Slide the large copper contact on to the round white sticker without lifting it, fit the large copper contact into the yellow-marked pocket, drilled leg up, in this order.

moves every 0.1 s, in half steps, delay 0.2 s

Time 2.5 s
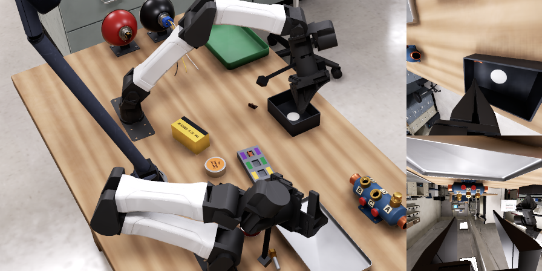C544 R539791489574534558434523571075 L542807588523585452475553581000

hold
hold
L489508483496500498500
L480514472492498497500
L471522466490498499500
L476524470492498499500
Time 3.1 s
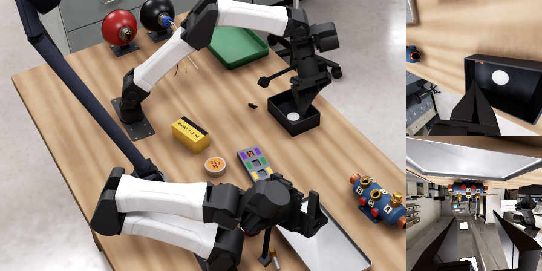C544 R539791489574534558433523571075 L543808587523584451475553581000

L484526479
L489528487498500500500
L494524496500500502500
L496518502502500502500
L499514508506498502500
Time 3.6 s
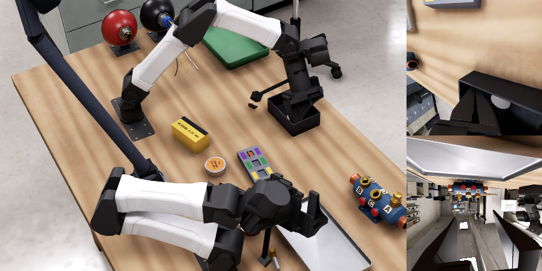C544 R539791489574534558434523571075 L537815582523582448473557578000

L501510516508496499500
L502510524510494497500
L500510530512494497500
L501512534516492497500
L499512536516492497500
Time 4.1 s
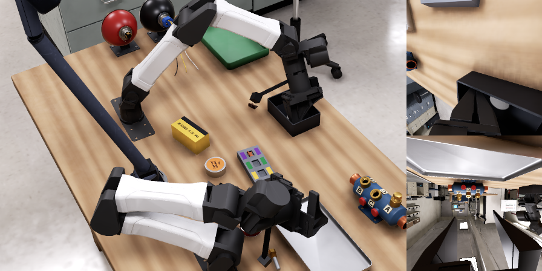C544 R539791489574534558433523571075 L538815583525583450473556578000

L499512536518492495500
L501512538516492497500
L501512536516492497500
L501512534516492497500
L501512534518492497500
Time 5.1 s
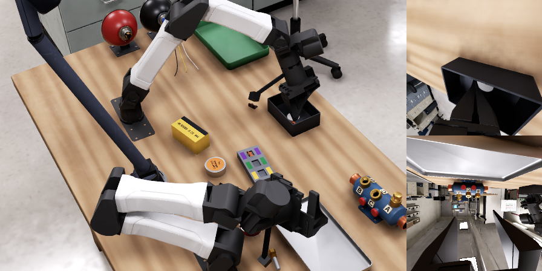C544 R539791489574534558434523571075 L539815592534587464469546583000

L491482465495510516500
L489490465495510514510
L490498475500516504500
L493502489506528494500
L498502496511546481500
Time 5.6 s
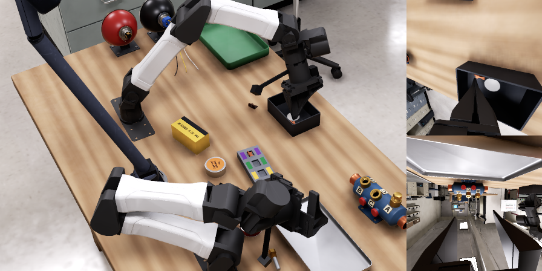C544 R539791489574534558434523571075 L537811587523589460470545584000

L500502500514562473500
L500502500517574467500
L500504500519584464500
L500500500521588460500
L500496500521588458500
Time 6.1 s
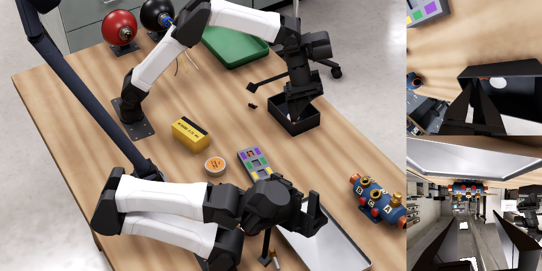C544 R539791489574534558433523571075 L537811585521589459511539591010

L500494500519582460500
L502496500517574465500
L502498500514558471500
L500498500510542479500
L500496500507524487500
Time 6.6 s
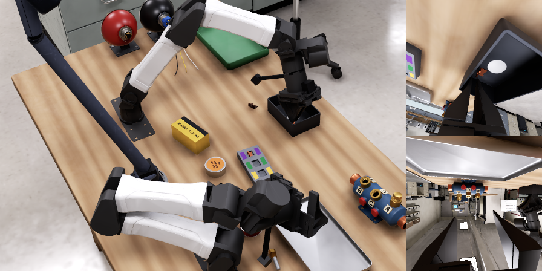C544 R539791489574534558434523571075 L537811585520589459575513565010

hold
hold
L506504500500492498500
L510512499500484496500
L510522503500486498500
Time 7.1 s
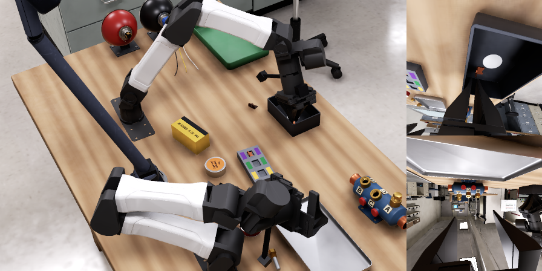C544 R539791489574534558434523571075 L536812585520589459587503550010

L507528507502492500500
L500526506502498504500
L493526507502498506500
L491518511502498506500
L489512517504498506500
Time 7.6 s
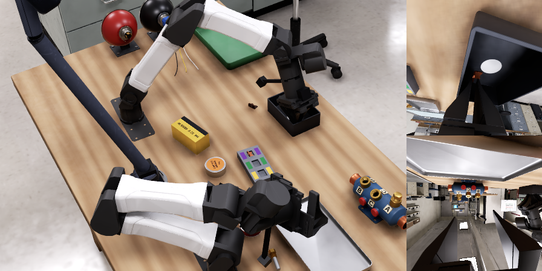C544 R539791489574534558434523571075 L538816586524589461583502556010

L488514523
L484514529
L483514533
L483514533
L484514531
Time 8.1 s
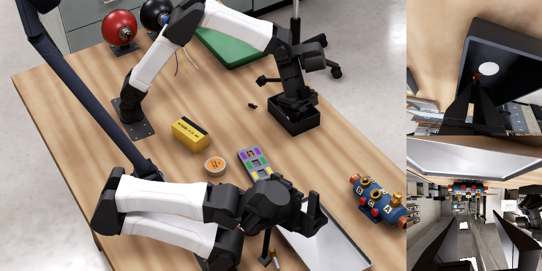C544 R539791489574534558434523571075 L538816588524589461583502556010

L484514531
L482514532
L483514533
L482514532
L482514532
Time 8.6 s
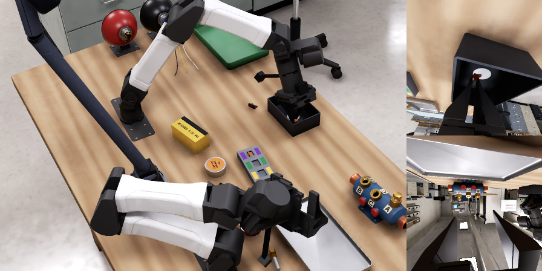C544 R539791489574534558434523571075 L537816593524589461583502556010

L482512530
L484510529504498506500
L495498518502498502500
L502486506500500498500
L502484494
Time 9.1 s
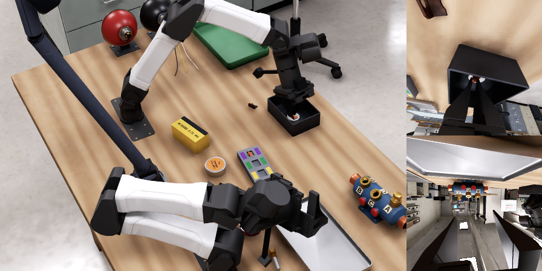C544 R539791489574534558433523571075 L536816597525589461582502557010

L497488490
L495490492502500500500
hold
L500490496
hold
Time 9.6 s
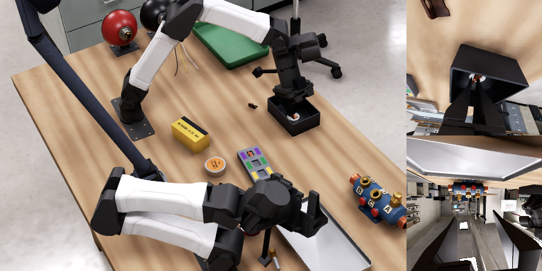C544 R539791489574534558434523571075 L536815596524589461583502556010

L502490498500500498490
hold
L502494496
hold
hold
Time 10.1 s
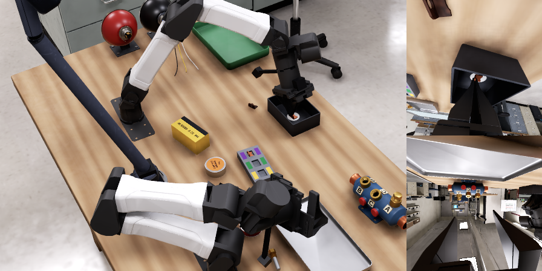C544 R539791489574534558434523571075 L536815596524589461583503556002

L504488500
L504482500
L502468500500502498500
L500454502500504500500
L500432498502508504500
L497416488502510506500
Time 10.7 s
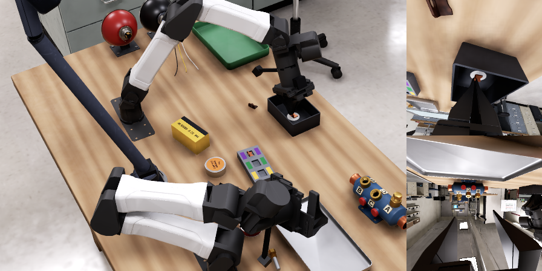C544 R539791489574534558434523571075 L536813596524589461583503556002

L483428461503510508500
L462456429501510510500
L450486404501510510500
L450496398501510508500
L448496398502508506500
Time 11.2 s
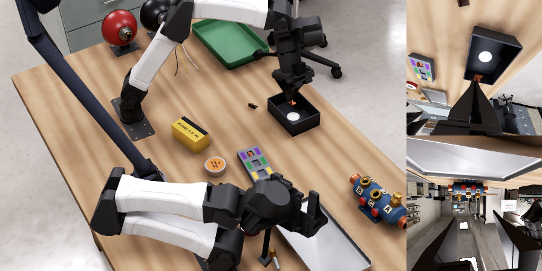C544 R539791489574534558434523571075 L533799590516591461586506550002

L448494398502508504500
L451494396500508506500
L455498393500508506500
L457504393502508506500
L456514399502508506500
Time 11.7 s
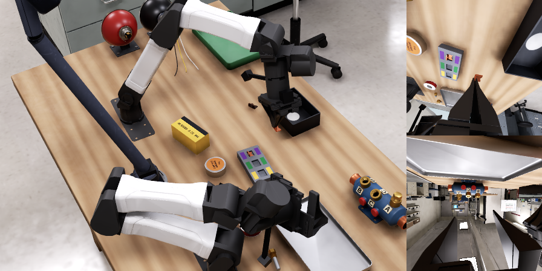C544 R539791489574534558434523571075 L521799565507592461589512544002

L461532419503508508500
L469544440503506508500
L476544456502504506500
L481538469502502504500
L489524483
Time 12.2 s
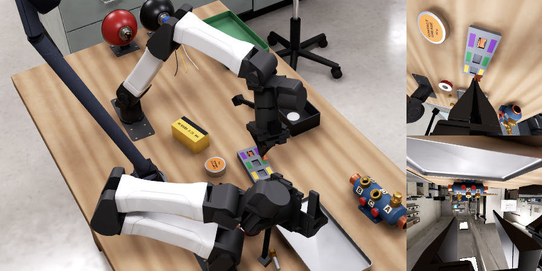C544 R539791489574534558434523571075 L512803544500592461591516538002

hold
hold
hold
L502514504500500502500
L504522506498500504500
L502524504
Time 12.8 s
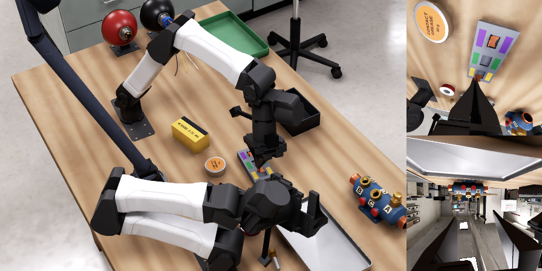C544 R539791489574534558434523571075 L509807540498592461591517537002

L504518504
L506510502
L506506500
L508504497
L510504497500500498500
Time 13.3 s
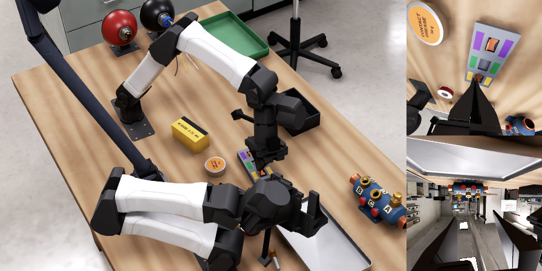C544 R539791489574534558433523571075 L510811541497592461591519537002

L506506496497502488500
L502510494494502478500
L500512498494500476500
L500512500494500478500
L500512500497500484500
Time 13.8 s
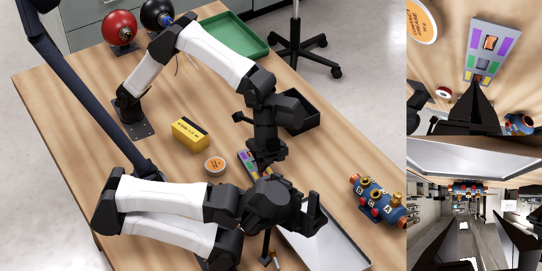C544 R539791489574534558434523571075 L511811540502591459592514536002

L500512500497500490500
hold
hold
L498510500
L498506502502500500511
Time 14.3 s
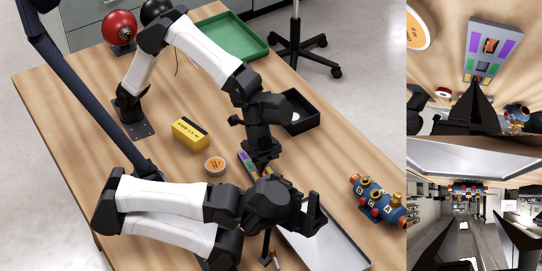C544 R539791489574534558434523571075 L511812540513589456593505536002

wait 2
L498508500500500502500
hold
L496506498
L498504498
L500496500500500500500
L500486498
L500472500
L498460502500500498527
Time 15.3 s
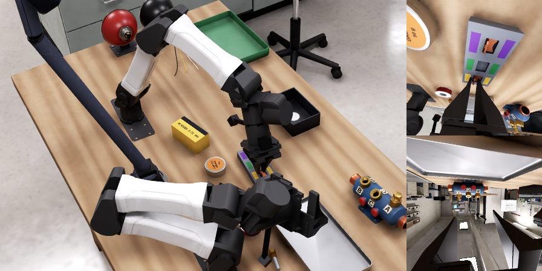C544 R539791489574534558434523571075 L511812540513589456593505536013

L483448511502498494500
L466442525505496490500
L460442531507494487500
L462450529507494489500
L468460525507494491500
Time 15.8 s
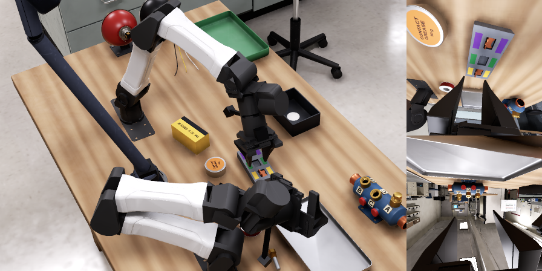C544 R539791489574534558434523571075 L508804542515589458593502538040

L474468522506494494500
L479476516504496496500
L485482509502498496500
hold
hold
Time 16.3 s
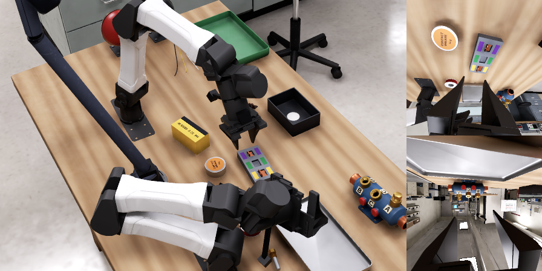C544 R539791489574534558434523571075 L502794548523590463591494541040

hold
hold
hold
hold
hold
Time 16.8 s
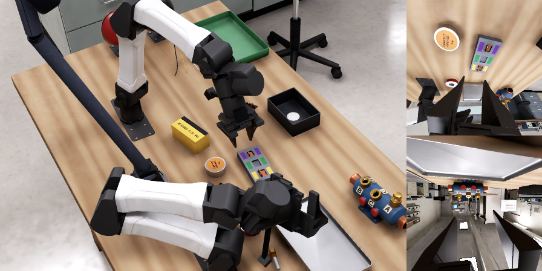C544 R539791489574534558434523571075 L501793548524590463591493541040

hold
hold
hold
hold
hold
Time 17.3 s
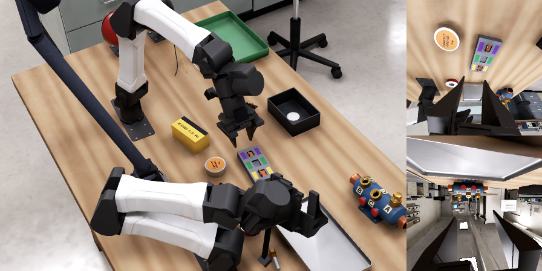C544 R539791489574534558434523571075 L501793548524590463591493541040

done
